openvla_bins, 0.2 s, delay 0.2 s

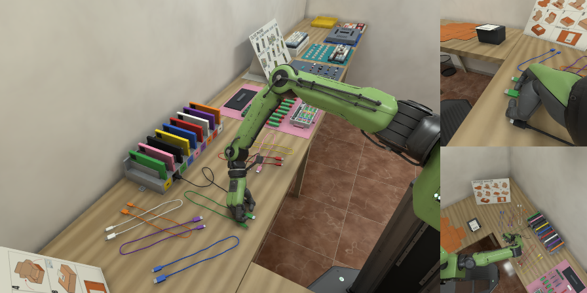R 99 237 961, 44 83 36, -50 55 -67, 13, tips 17 27 106, 17 66 108, 6 43 74, -10 40 66. Base. Camera 789, -2 -78 -63

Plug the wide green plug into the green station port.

128 129 128 131 127 130 35 128 128 128 128 128 127 128 128 128 128 128 128 128 128 128
